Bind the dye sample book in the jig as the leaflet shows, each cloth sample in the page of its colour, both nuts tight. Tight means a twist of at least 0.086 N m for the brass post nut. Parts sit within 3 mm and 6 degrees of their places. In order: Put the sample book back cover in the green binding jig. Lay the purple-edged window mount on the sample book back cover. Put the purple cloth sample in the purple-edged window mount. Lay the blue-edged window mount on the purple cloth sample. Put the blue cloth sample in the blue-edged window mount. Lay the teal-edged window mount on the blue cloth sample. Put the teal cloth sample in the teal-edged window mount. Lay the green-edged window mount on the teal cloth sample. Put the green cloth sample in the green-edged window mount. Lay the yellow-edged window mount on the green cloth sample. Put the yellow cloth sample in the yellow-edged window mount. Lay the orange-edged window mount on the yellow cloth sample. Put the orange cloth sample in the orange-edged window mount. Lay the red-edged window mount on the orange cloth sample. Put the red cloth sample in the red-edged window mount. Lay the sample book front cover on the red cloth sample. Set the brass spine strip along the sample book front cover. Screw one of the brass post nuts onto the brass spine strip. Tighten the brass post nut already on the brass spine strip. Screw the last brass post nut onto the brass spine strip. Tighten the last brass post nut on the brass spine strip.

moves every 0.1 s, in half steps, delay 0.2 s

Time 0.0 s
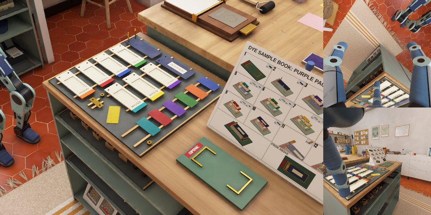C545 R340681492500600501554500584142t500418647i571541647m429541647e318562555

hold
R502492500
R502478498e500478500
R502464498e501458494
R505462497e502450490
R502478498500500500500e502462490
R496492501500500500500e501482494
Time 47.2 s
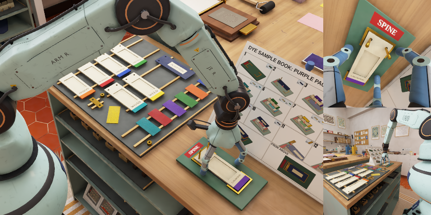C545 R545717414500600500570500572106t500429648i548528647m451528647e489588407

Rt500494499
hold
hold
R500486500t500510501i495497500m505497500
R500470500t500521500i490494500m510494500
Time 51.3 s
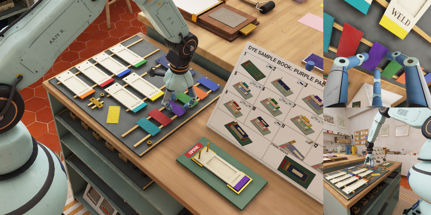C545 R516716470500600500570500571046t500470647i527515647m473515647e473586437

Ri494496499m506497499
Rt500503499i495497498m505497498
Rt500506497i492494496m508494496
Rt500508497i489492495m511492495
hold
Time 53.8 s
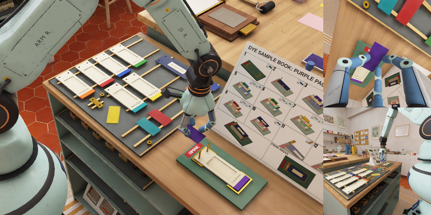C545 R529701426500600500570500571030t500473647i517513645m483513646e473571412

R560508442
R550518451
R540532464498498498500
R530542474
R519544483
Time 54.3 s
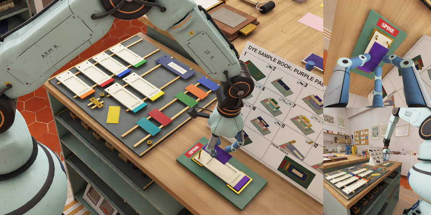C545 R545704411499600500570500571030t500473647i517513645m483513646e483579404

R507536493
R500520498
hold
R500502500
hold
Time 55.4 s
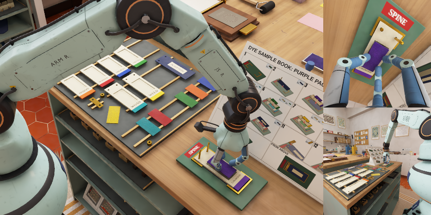C545 R548714408496600496570505571030t500473647i517513645m483513646e490589404

R500504500
R500502500
hold
hold
Rt500496499i502501499m498501499
Rt500492501
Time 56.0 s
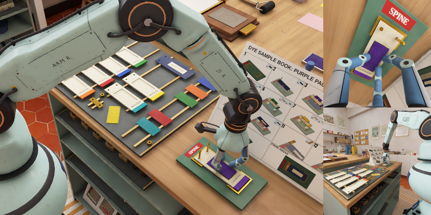C545 R549716408495600495570507571030t500473647i517513645m483513645e491591404

hold
Rt500492501i504501500m496501500
Rt500492501i505501501m495501501
Rt500492501i506501502m494501502
Rt500492501i506502502m494501502
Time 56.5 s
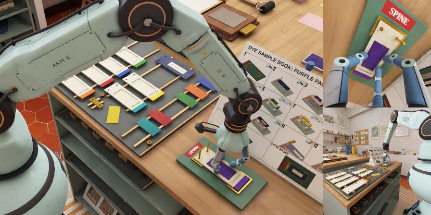C545 R549716408495600495570507571039t500465648i519514644m481514645e491591404

Rt500492500i505502501m495502501
Rt500492500i505501501m495501501
Rt500492500i506501501m495501501
Rt500493499i506501501m495501500
Rt500494499i506502501m496502500
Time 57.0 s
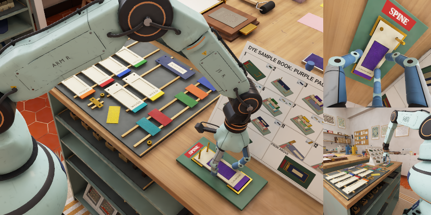C545 R549715408496600495570506571056t500452649i526516646m474515646e491591404

R500500500t500491498i506503501m494504500
R500488500i506505501m498502500
R500472500i505505501m501500500
R500456500i499501500m503499500
R495448503i496498499
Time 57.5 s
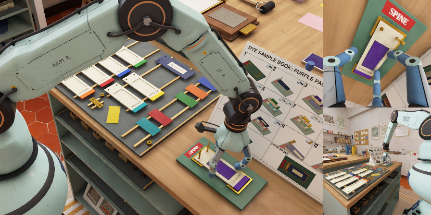C545 R549714408495600495570506571074t500440647i533518647m468518647e490590404

R484452514
R471464528
R453478543502500500500i498499500
R438488559i499499500
R429496566
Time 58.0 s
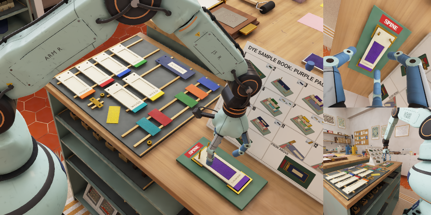C545 R545702411496600495570506571071t500439647i531518646m470517646e484581405

R426498570500500498500
R426500570
R428502572502500500500
R431502576
R437502579
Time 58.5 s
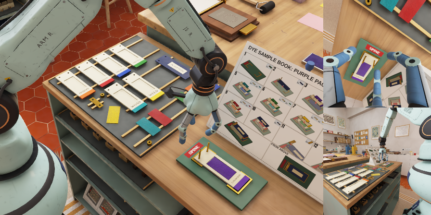C545 R526701429497600496570505571071t500439647i530517646m471517646e474572414

R440504584502500500500
R442506584
R442506586
R444504586502500500500
R446504587
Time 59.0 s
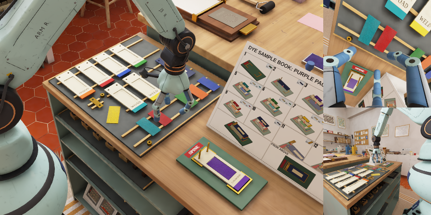C545 R509702452498600497570504571071t500439647i530517646m471517646e465570426

R444506586504500501500
R444506586
R444506584
R446506585502498498500
R446506587
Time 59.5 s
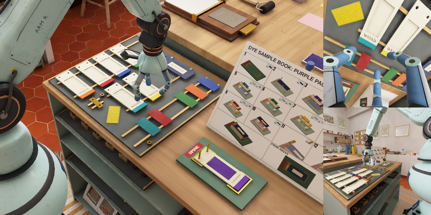C545 R493703476498600498570503571071t500439647i530517646m471517646e458572438

R444504586502500500500
R444504586
R444506584502500500500
R444506586
R446506587
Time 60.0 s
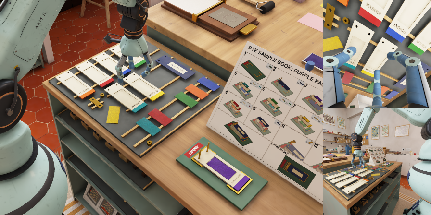C545 R478705500499600498570502571071t500439647i530517646m471517646e450578450

R446508585502500498500
R450512577
R455518566
R471524546
R486526524
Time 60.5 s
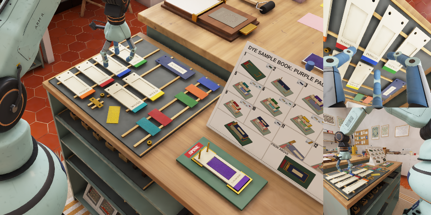C545 R464707523500600499570501571071t500439647i530517646m471517646e441587461

R494516511504500501500
hold
hold
R502510500500500500500
R504520501
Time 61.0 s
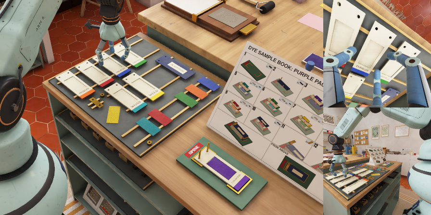C545 R459712530500600500570500571070t500439647i530517646m471517646e439593466

R504524501
R502522500
R500516500
R500512500
hold
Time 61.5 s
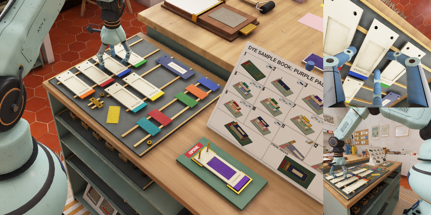C545 R460716530500600500570500571070t500439647i530517646m471517646e440597467

R500502500
hold
hold
Rt500511500
hold
hold
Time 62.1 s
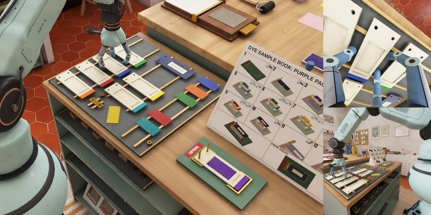C545 R460718530500600500570500571070t500439647i530517646m471517646e440598468

Rt500506500
Rt500509499i499498500m500498500
Rt500510499i499496500m500497500
Rt500511499i499495500m500496500
Rt500511500i498493500m500494500
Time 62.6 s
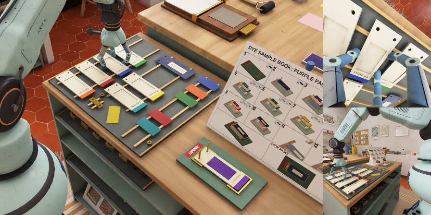C545 R460718530500600500570500571065t500448646i530519647m471519647e440598468

Rt500512499i498491499m500492499
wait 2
R500494500
R500486500
R500474500
R500466500
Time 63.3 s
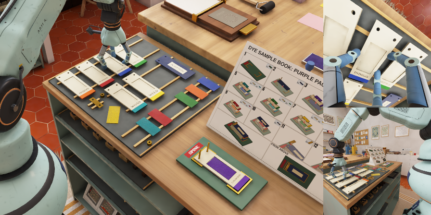C545 R460717530500600500570500571064t500449647i529518647m470518647e440597467

R500464500
R500470500
R500482500
hold
R500500500
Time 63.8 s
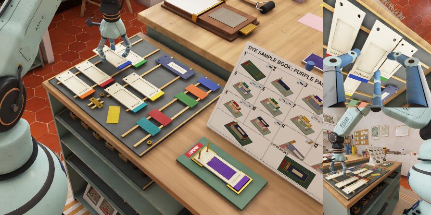C545 R460709530500600500570500571064t500449647i529518647m470518647e439592465

hold
R503498496
R511498483
R521498467
R534496449
R545494432
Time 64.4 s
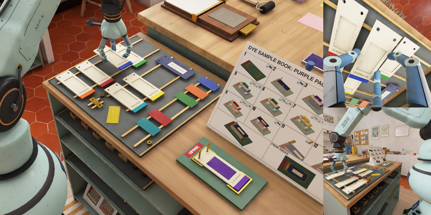C545 R461708528500600500570500571064t500449647i529518647m470518647e440591464

R551492421
R554492415
R556492416
R556494416
R556494416
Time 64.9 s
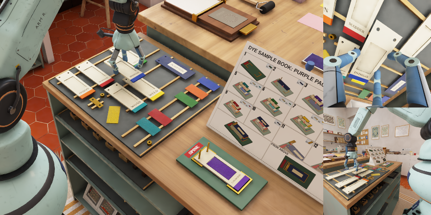C545 R474707507500600501570500571064t500449647i529518647m470518647e447581455

R554492415500500498500
R554492413
R556494416
R555494418
R556492416
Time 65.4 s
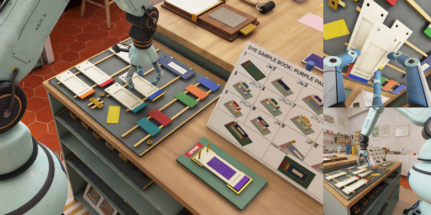C545 R490705484500600502570499571064t500449647i529518647m470518647e455574442

R554492413
R554494415
R556494416
R556492416
R556492416
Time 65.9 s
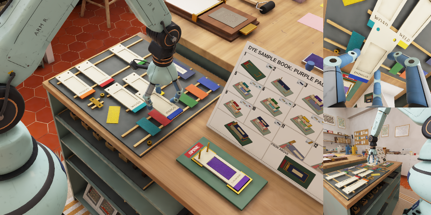C545 R505703460500600502570499571064t500449647i529518647m470518647e462570430

R557494418
R561496418
R563496421500500498500
R568496426
R570498428
